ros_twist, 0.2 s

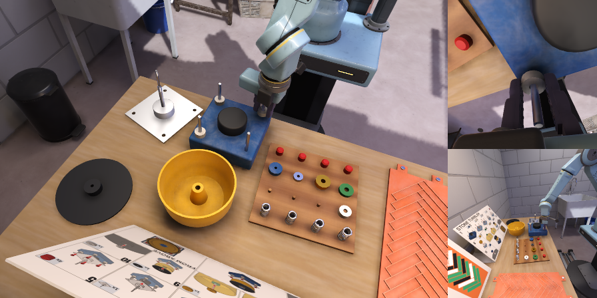R 513 -34 76, 0 0 -100, -20 -98 0, 24. Base. Camera 1013 39 605, -54 -20 -82, -38 93 3

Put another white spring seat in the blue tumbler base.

twist: {linear: {x: 0.000, y: 0.001, z: -0.044}, angular: {x: 0.00, y: 0.01, z: 0.00}}
gripper: {position: 0.034}
cmd_vel: {linear: {x: 0.000, y: 0.000}, angular: {z: 0.00}}
